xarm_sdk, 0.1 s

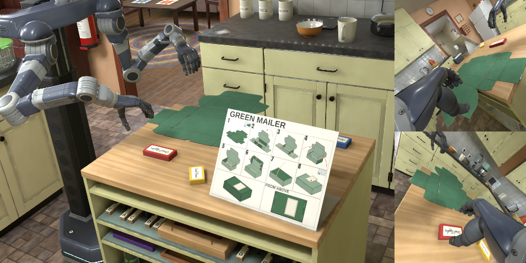R 516 -220 138, 15 18 -97, 39 89 23, 73, tips 15 7 126, 21 93 127, 4 96 125, -12 96 122, -28 96 107. L 418 291 131, 34 -25 -91, -74 52 -42, 52, tips 15 -13 124, 21 -80 126, 4 -80 125, -12 -81 122, -27 -83 110. Base. Camera 1568 -1402 885, -49 74 -46, 85 51 -9
right.set_servo_cartesian([515.7, -220.2, 138.4, 167.0, 3.4, 155.4])
right.set_gripper_position(645)
right.move_thumb(15.2, 6.6, 126.0)
right.move_index(21.0, 93.0, 126.8)
right.move_middle(4.1, 95.8, 125.4)
right.move_ring(-12.4, 96.5, 121.6)
right.move_little(-27.7, 95.8, 106.7)
left.set_servo_cartesian([418.5, 290.6, 131.3, -154.9, -0.4, -125.2])
left.set_gripper_position(461)
left.move_thumb(15.2, -13.2, 124.3)
left.move_index(20.9, -80.2, 125.5)
left.move_middle(4.1, -80.4, 125.2)
left.move_ring(-12.4, -81.0, 121.7)
left.move_little(-27.5, -83.3, 109.5)
base.move(0.0, 0.0, 0.0)

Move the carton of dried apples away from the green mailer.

right.set_servo_cartesian([543.8, -210.5, 124.4, 172.5, 2.6, 165.7])
right.set_gripper_position(727)
right.move_thumb(15.2, -2.2, 124.8)
right.move_index(21.0, 95.7, 124.9)
right.move_middle(4.1, 95.6, 125.3)
right.move_ring(-12.5, 96.2, 121.6)
right.move_little(-28.1, 97.5, 106.4)
left.set_servo_cartesian([418.8, 290.7, 131.1, -154.9, -0.4, -125.2])
left.set_gripper_position(464)
left.move_thumb(15.3, -12.8, 124.3)
left.move_index(20.9, -80.3, 125.7)
left.move_middle(4.1, -81.0, 125.4)
left.move_ring(-12.4, -80.7, 121.6)
left.move_little(-27.4, -83.1, 109.5)
base.move(0.0, -0.2, 0.0)
